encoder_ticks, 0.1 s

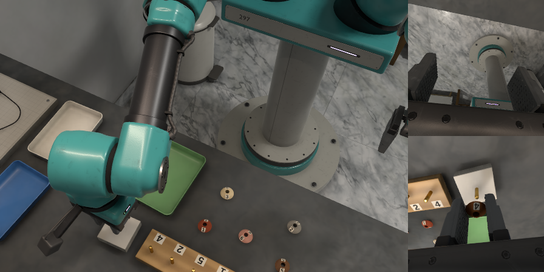R joints -12 74 36 -20 75 18, 846 -115 83, 0 0 -100, 0 -100 0, 25. L joints -5 24 107 -25 54 21, 580 299 223, 0 0 -100, 0 -100 0, 94. Camera 1015 152 744, -50 -25 -83, -46 89 0
1910,2888,2460,1818,2904,2257,25,1990,2325,3260,1763,2659,2285,94

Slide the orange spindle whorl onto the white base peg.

1914,2888,2482,1815,2882,2261,18,1990,2325,3260,1763,2659,2285,94
